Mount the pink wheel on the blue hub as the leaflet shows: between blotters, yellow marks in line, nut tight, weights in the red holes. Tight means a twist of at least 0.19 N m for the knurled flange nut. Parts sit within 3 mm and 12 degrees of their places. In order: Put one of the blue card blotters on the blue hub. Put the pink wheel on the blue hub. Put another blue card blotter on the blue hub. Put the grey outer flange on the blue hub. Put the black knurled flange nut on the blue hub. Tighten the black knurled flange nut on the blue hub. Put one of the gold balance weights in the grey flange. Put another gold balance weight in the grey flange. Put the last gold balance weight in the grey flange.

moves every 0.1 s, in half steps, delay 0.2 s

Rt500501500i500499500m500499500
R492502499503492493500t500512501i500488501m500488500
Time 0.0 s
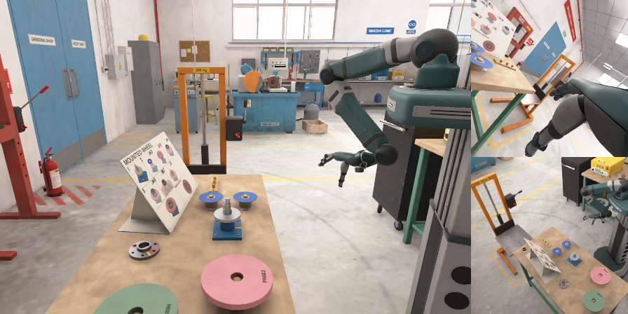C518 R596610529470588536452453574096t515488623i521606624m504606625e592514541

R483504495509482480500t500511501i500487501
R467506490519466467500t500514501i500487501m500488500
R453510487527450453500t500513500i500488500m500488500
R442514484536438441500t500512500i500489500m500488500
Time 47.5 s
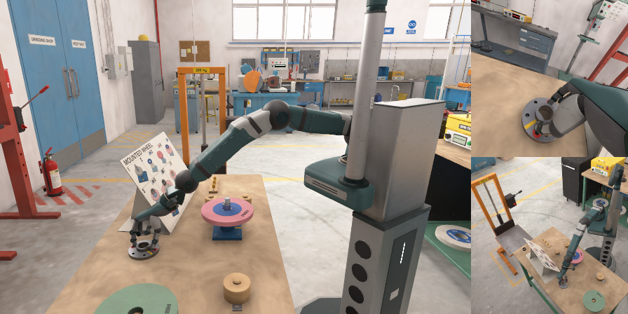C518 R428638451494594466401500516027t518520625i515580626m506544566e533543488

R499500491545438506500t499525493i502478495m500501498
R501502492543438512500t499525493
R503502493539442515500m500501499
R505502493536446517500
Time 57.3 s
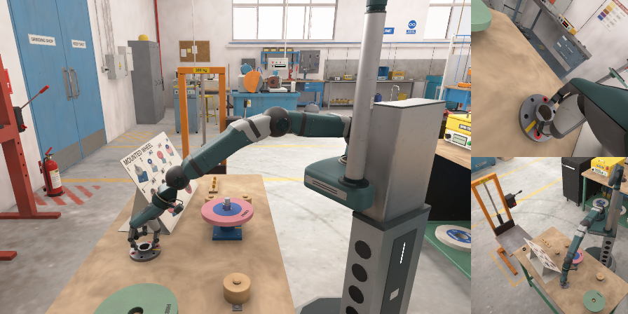C518 R429638449500600499404500471022t515522624i514574625m506545563e532548485

hold
Rt500522494
R500500500501498503500
R501500498506490502500
R501500498511484505500
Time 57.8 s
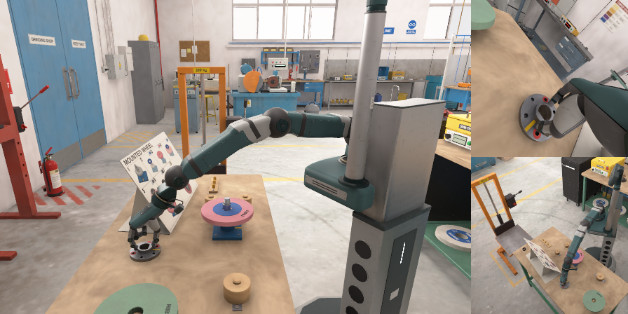C518 R429638449500600500404500470023t515522624i514574625m506545563e532549485

R501500498511482505500
R501502498509486504500
R501502498506492502500
hold
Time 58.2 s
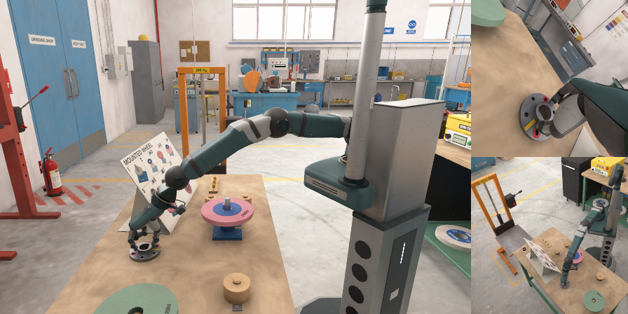C518 R429638449498600506407500462022t516523624i514575625m506545563e532549485

Rt499521494i504478495
hold
Rt499516496i503483497
Rt499506499i500494499
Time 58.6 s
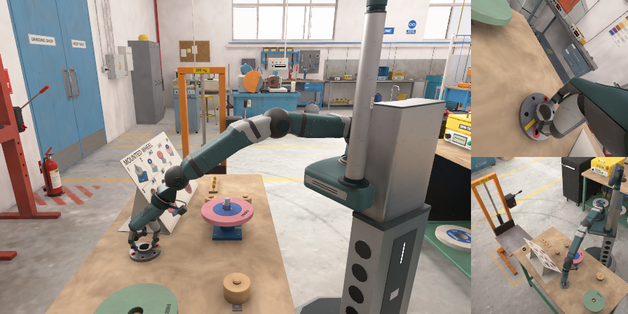C518 R429638449497600508409500459022t516523624i514575625m506545563e532549484

Rt500499500i499501500
R502502496t500497500i499503500
Rt500495500i499505500
R503502497t500492500i500505500m500499505
R503502499498502499500t500491500i501505500m500498507
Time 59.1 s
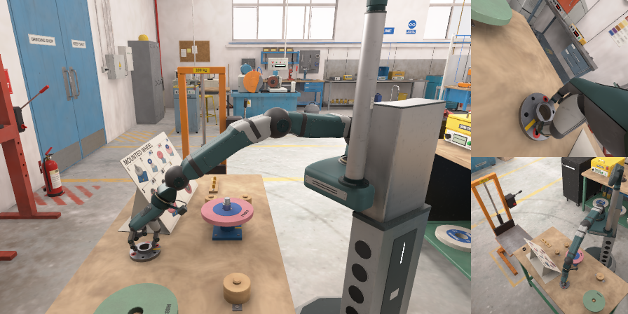C518 R429638449497600508409500459025t515521624i514577625m506545563e533549484

R502502501493510497500t500492500i501504500m500498507
R499500502488516497500t500494500i501503500m500500506
R499502502488516497500t500498500m500500505
R499504502493512497500t501501500i501500500
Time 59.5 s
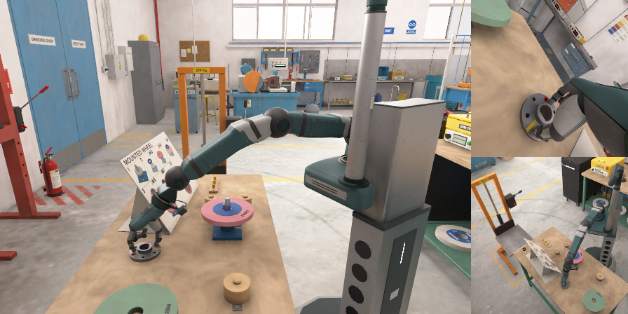C518 R430638448498600506408500461035t515513624i515582625m506543569e533549484

R499504502496506498500t501511500i501491500m500500501
R500504500498502499500t502519498i501482498m500500497
Rt503525496i502476496
Rt502517497i501484497m500500497
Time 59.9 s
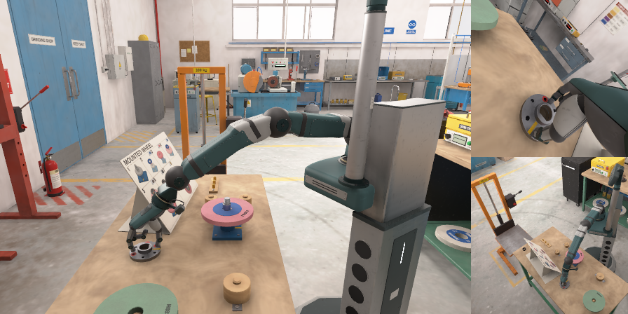C518 R430638448500600500405500470032t514514624i516580625m506543574e532549485

Rt501511499i501489499m500500497
Rt500507500i500493500m500500497
Ri500492499m500500497
Rt501515497i501484497m500500497
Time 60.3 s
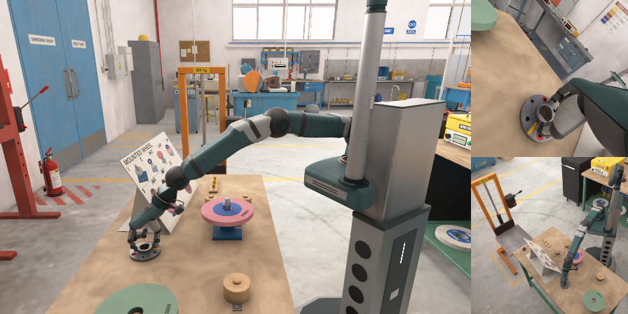C518 R430638448500600500405500470023t515521624i516575625m506543570e532549485

R501500503t502522494i503477494m500500497
R503480503m500500497
R507454505t502524494i503475494m500501498
R521424511m500501498
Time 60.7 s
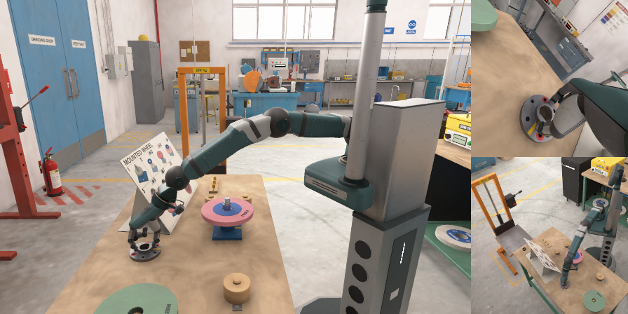C518 R430638448500600500405500470022t515522624i515575625m506544566e532548485

R542408520500502500500
R565412532
R581422541500502500500
R593434546500504500500
